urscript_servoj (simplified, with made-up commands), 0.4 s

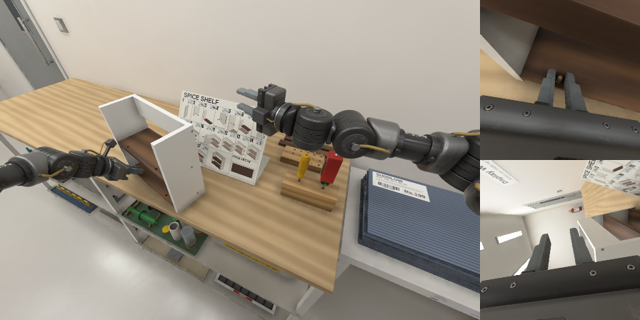R joints 83 36 -84 113 -2 -34 -5, 644 -20 386, 73 68 -2, -1 -1 -100, 32. L joints 81 49 -111 66 -18 15 -98, 718 396 54, 58 -41 -70, -58 -81 -1, 16. Torso joints 785. Base. Head -1 42. Camera 134 -2 628, 74 -2 -67, -2 -100 0
right: servoj([1.4534, 0.6247, -1.4726, 1.9755, -0.0336, -0.5949, -0.0811])
right: rq_move(181)
left: servoj([1.4202, 0.8509, -1.9343, 1.1540, -0.3076, 0.2592, -1.7039])
left: rq_move(218)
set_torso([0.785])
set_base([0.000, 0.000, 0.0000])
set_head([-0.0230, 0.7346])

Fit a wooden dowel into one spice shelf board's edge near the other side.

right: servoj([1.4524, 0.6245, -1.4729, 1.9752, -0.0324, -0.5948, -0.0822])
left: servoj([1.4222, 0.8491, -1.9360, 1.1527, -0.3114, 0.2588, -1.7037])
left: rq_move(203)
set_base([0.000, 0.000, 0.0002])
